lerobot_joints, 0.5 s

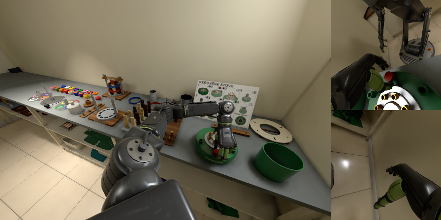R joints -25 13 -1 74 1 -19 0, 224 -325 511, -10 -20 -97, 99 7 -12, 96, tips 15 -12 123, 21 106 124, 4 106 125, -13 107 122, -28 104 102. L joints 60 55 -57 85 111 -97 -90, 429 279 949, 1 -2 -100, 48 88 -1, 45, tips 15 -17 124, 24 -76 125, 7 -77 125, -10 -41 65, -22 -40 58. Torso joints 450. Base. Head 66 35. Camera 57 81 1436, 33 75 -57, 92 -40 0
{"right_j1.pos": -24.5, "right_j2.pos": 12.9, "right_j3.pos": -0.6, "right_j4.pos": 74.4, "right_j5.pos": 0.6, "right_j6.pos": -19.2, "right_j7.pos": 0.1, "right_grip.pos": 100, "right_thumb_x.pos": 15.0, "right_thumb_y.pos": -12.1, "right_thumb_z.pos": 123.1, "right_index_x.pos": 21.1, "right_index_y.pos": 105.7, "right_index_z.pos": 124.2, "right_middle_x.pos": 4.0, "right_middle_y.pos": 106.4, "right_middle_z.pos": 125.3, "right_ring_x.pos": -12.5, "right_ring_y.pos": 106.7, "right_ring_z.pos": 121.6, "right_little_x.pos": -28.2, "right_little_y.pos": 104.4, "right_little_z.pos": 102.2, "left_j1.pos": 60.3, "left_j2.pos": 54.9, "left_j3.pos": -57.4, "left_j4.pos": 84.8, "left_j5.pos": 110.8, "left_j6.pos": -96.6, "left_j7.pos": -90.5, "left_grip.pos": 47, "left_thumb_x.pos": 15.4, "left_thumb_y.pos": -16.7, "left_thumb_z.pos": 124.3, "left_index_x.pos": 23.8, "left_index_y.pos": -76.2, "left_index_z.pos": 125.0, "left_middle_x.pos": 6.7, "left_middle_y.pos": -76.8, "left_middle_z.pos": 125.0, "left_ring_x.pos": -9.9, "left_ring_y.pos": -40.8, "left_ring_z.pos": 64.6, "left_little_x.pos": -22.0, "left_little_y.pos": -39.8, "left_little_z.pos": 58.3, "t1.pos": 450.0, "forward.pos": 0.0, "left.pos": 0.0, "turn_left.pos": 0.0, "pan.pos": 66.3, "tilt.pos": 34.9}

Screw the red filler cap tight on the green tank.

{"right_j1.pos": -24.5, "right_j2.pos": 12.9, "right_j3.pos": -0.6, "right_j4.pos": 74.3, "right_j5.pos": 0.6, "right_j6.pos": -19.1, "right_j7.pos": 0.1, "right_grip.pos": 100, "right_thumb_x.pos": 14.9, "right_thumb_y.pos": -12.0, "right_thumb_z.pos": 123.1, "right_index_x.pos": 21.1, "right_index_y.pos": 105.6, "right_index_z.pos": 124.3, "right_middle_x.pos": 3.9, "right_middle_y.pos": 106.3, "right_middle_z.pos": 125.3, "right_ring_x.pos": -12.6, "right_ring_y.pos": 106.7, "right_ring_z.pos": 121.6, "right_little_x.pos": -28.2, "right_little_y.pos": 104.3, "right_little_z.pos": 102.2, "left_j1.pos": 51.7, "left_j2.pos": 72.4, "left_j3.pos": -56.2, "left_j4.pos": 106.2, "left_j5.pos": 102.2, "left_j6.pos": -59.7, "left_j7.pos": -41.4, "left_grip.pos": 47, "left_thumb_x.pos": 15.3, "left_thumb_y.pos": -17.0, "left_thumb_z.pos": 124.4, "left_index_x.pos": 23.8, "left_index_y.pos": -75.6, "left_index_z.pos": 124.9, "left_middle_x.pos": 6.8, "left_middle_y.pos": -76.9, "left_middle_z.pos": 125.0, "left_ring_x.pos": -9.9, "left_ring_y.pos": -39.8, "left_ring_z.pos": 65.9, "left_little_x.pos": -21.4, "left_little_y.pos": -38.8, "left_little_z.pos": 60.0, "t1.pos": 450.2, "forward.pos": 0.1, "left.pos": 0.0, "turn_left.pos": 0.0, "pan.pos": 66.3, "tilt.pos": 34.9}
